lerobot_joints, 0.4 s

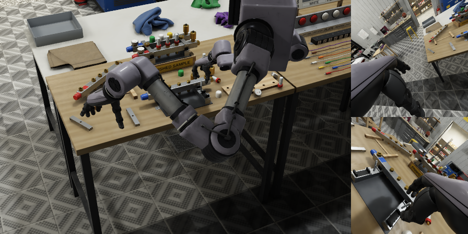R joints -44 9 127 -24 -58 56, 225 -359 127, 1 0 -100, 77 -64 0, 46, tips 15 17 125, 23 77 125, 5 77 125, -11 40 66, -27 38 59. L joints 23 63 119 80 -86 -3, 480 400 458, 0 0 -100, -82 57 0, 96, tips 15 12 123, 26 -105 124, 5 -106 125, -16 -106 122, -40 -102 103. Torso joints 704. Base. Camera 146 1502 1335, 9 -79 -61, -99 -11 -1
{"right_j1.pos": -44.3, "right_j2.pos": 8.8, "right_j3.pos": 127.0, "right_j4.pos": -23.7, "right_j5.pos": -57.7, "right_j6.pos": 55.7, "right_grip.pos": 48, "right_thumb_x.pos": 15.3, "right_thumb_y.pos": 16.6, "right_thumb_z.pos": 124.5, "right_index_x.pos": 23.2, "right_index_y.pos": 77.5, "right_index_z.pos": 125.4, "right_middle_x.pos": 5.0, "right_middle_y.pos": 77.4, "right_middle_z.pos": 125.0, "right_ring_x.pos": -11.3, "right_ring_y.pos": 39.9, "right_ring_z.pos": 66.1, "right_little_x.pos": -27.1, "right_little_y.pos": 38.1, "right_little_z.pos": 59.3, "left_j1.pos": 23.0, "left_j2.pos": 62.7, "left_j3.pos": 118.8, "left_j4.pos": 80.2, "left_j5.pos": -86.1, "left_j6.pos": -3.4, "left_grip.pos": 100, "left_thumb_x.pos": 15.0, "left_thumb_y.pos": 12.0, "left_thumb_z.pos": 123.1, "left_index_x.pos": 25.9, "left_index_y.pos": -105.4, "left_index_z.pos": 124.4, "left_middle_x.pos": 5.0, "left_middle_y.pos": -106.2, "left_middle_z.pos": 125.3, "left_ring_x.pos": -16.1, "left_ring_y.pos": -106.3, "left_ring_z.pos": 121.7, "left_little_x.pos": -39.7, "left_little_y.pos": -102.0, "left_little_z.pos": 103.2, "t1.pos": 703.5, "forward.pos": 0.0, "left.pos": 0.0, "turn_left.pos": 0.0}

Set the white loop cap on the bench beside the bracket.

{"right_j1.pos": -48.5, "right_j2.pos": 7.6, "right_j3.pos": 120.4, "right_j4.pos": -34.0, "right_j5.pos": -63.2, "right_j6.pos": 85.4, "right_grip.pos": 48, "right_thumb_x.pos": 15.4, "right_thumb_y.pos": 16.4, "right_thumb_z.pos": 124.5, "right_index_x.pos": 23.7, "right_index_y.pos": 77.5, "right_index_z.pos": 125.4, "right_middle_x.pos": 5.0, "right_middle_y.pos": 77.4, "right_middle_z.pos": 125.0, "right_ring_x.pos": -11.3, "right_ring_y.pos": 39.9, "right_ring_z.pos": 66.2, "right_little_x.pos": -27.2, "right_little_y.pos": 38.0, "right_little_z.pos": 59.4, "left_j1.pos": 23.0, "left_j2.pos": 62.7, "left_j3.pos": 118.9, "left_j4.pos": 80.2, "left_j5.pos": -86.2, "left_j6.pos": -3.4, "left_grip.pos": 100, "left_thumb_x.pos": 15.0, "left_thumb_y.pos": 11.9, "left_thumb_z.pos": 123.1, "left_index_x.pos": 25.9, "left_index_y.pos": -105.4, "left_index_z.pos": 124.4, "left_middle_x.pos": 5.0, "left_middle_y.pos": -106.2, "left_middle_z.pos": 125.3, "left_ring_x.pos": -16.1, "left_ring_y.pos": -106.3, "left_ring_z.pos": 121.7, "left_little_x.pos": -39.7, "left_little_y.pos": -102.0, "left_little_z.pos": 103.2, "t1.pos": 703.5, "forward.pos": 0.2, "left.pos": 0.1, "turn_left.pos": 0.0}
